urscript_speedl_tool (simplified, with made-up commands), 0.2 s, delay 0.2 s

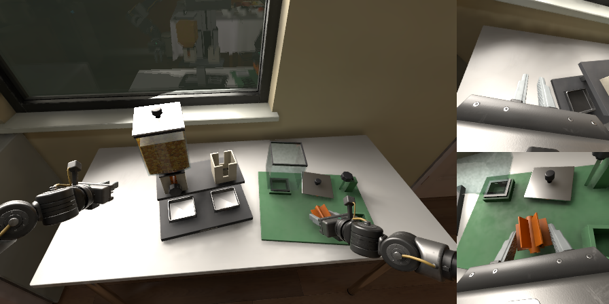R 332 711 417, -15 67 73, 98 1 20, 60. L -391 586 459, 7 62 78, 100 0 -9, 20. Base. Camera 757, 0 69 72, 100 0 0

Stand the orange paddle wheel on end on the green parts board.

right: speedl(in_tool([0.024, -0.028, -0.015, -0.06, -0.37, 0.59]), a=5)
right: rq_move(138)
left: speedl(in_tool([0.000, 0.000, 0.000, 0.00, 0.00, 0.00]), a=5)
left: rq_move(208)
set_base([0.000, 0.000, 0.00])
